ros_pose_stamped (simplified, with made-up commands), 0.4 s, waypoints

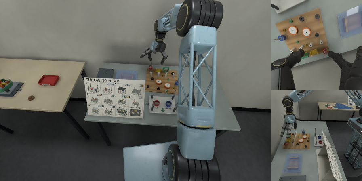R 855 -82 1027, -1 0 -100, 55 83 0, 78, tips 0 -53 176, 30 125 157, 0 48 178, -30 125 157. Base. Camera 15 194 1714, 61 -8 -79, -12 -99 0
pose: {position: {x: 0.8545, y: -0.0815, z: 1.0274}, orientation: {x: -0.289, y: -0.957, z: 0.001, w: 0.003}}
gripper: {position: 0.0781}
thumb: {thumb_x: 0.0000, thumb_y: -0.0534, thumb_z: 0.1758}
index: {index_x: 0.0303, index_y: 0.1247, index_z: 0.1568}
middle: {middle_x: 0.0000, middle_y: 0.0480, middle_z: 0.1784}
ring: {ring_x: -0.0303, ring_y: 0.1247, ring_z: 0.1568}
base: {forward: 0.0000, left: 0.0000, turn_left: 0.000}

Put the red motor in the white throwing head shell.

pose: {position: {x: 0.8902, y: -0.0769, z: 1.0034}, orientation: {x: -0.097, y: -0.995, z: -0.002, w: 0.001}}
gripper: {position: 0.0552}
thumb: {thumb_x: 0.0000, thumb_y: -0.0394, thumb_z: 0.1758}
index: {index_x: 0.0303, index_y: 0.1248, index_z: 0.1567}
middle: {middle_x: 0.0000, middle_y: 0.0359, middle_z: 0.1784}
ring: {ring_x: -0.0303, ring_y: 0.1248, ring_z: 0.1567}
